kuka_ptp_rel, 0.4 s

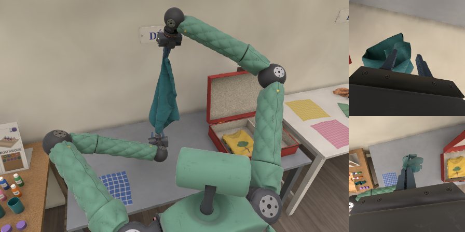R joints 130 30 -92 82 -72 97 52, 799 -100 690, 35 8 -93, 4 -100 -7, 2. L joints 103 28 -119 125 3 -79 -66, 763 -31 199, 96 -21 -20, 21 98 0, 50. Torso joints 622. Base. Camera -285 238 1192, 74 -27 -62, -33 -94 1

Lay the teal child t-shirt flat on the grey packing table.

R: PTP_REL {A1 0.11, A2 -0.04, A3 0.04, A4 -0.09, A5 0.05, A6 0.11, A7 -0.02}
R: GRIP(0.0)
L: PTP_REL {A1 0.04, A2 -0.89, A3 -0.23, A4 -2.94, A5 0.26, A6 2.12, A7 0.24}
L: GRIP(0.0)
SET_torso({t1 -1.5})
